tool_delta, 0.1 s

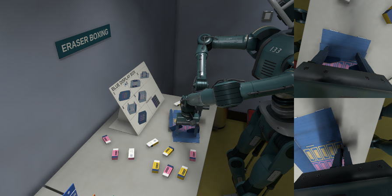R 271 699 967, -1 100 0, 99 1 -12, 7. L 189 714 847, 0 100 0, -99 0 11, 84. Base. Camera 728, -1 50 87, 100 3 0

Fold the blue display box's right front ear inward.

R509504499499500499540 L500499513500500500501 B500500500
